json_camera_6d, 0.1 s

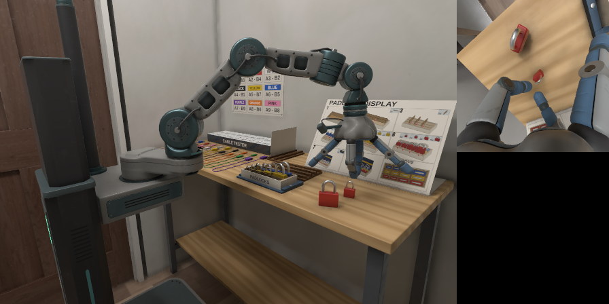R 361 55 737, 10 98 19, 61 -21 76, 12, tips 0 -15 157, 124 0 138, 0 15 157, -124 0 138. Base. Camera 1146, -4 -97 -24
{"arm": {"position": [0.361, 0.055, 0.737], "rotation": [-0.785, -0.039, 0.619, 0.612, -0.208, 0.763], "gripper": 0.012, "thumb": [0.000, -0.015, 0.157], "index": [0.124, 0.000, 0.138], "middle": [0.000, 0.015, 0.157], "ring": [-0.124, 0.000, 0.138]}, "base": [0.000, 0.000, 0.000]}

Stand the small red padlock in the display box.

{"arm": {"position": [0.360, 0.057, 0.740], "rotation": [-0.799, -0.028, 0.600, 0.591, -0.214, 0.778], "gripper": 0.012, "thumb": [0.000, -0.016, 0.157], "index": [0.124, 0.000, 0.138], "middle": [0.000, 0.015, 0.158], "ring": [-0.124, 0.000, 0.139]}, "base": [0.000, 0.000, 0.000]}
